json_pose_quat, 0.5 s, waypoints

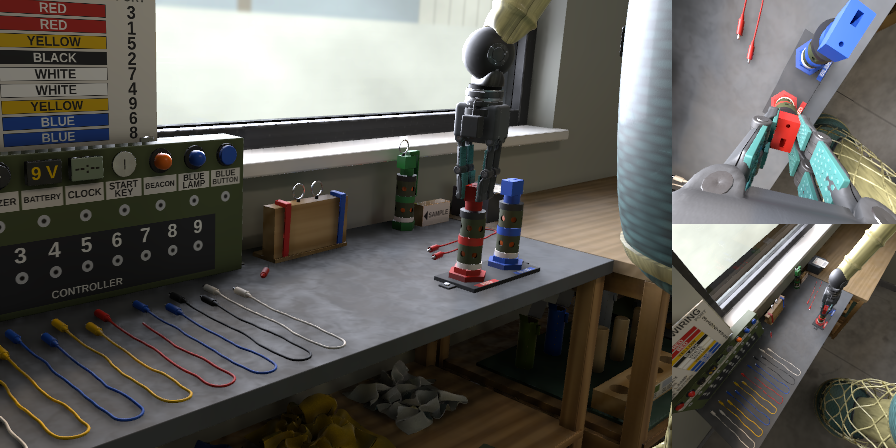R 535 -426 171, 0 0 -100, -100 -1 0, 23. Base. Camera 5 784 423, 54 -80 -24, -82 -57 5
{"arm": {"position": [0.535, -0.426, 0.171], "rotation": [0.001, -0.710, 0.705, -0.002], "gripper": 0.023}, "base": [0.000, 0.000, 0.000]}

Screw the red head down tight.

{"arm": {"position": [0.535, -0.425, 0.170], "rotation": [0.005, -0.708, 0.707, 0.002], "gripper": 0.061}}
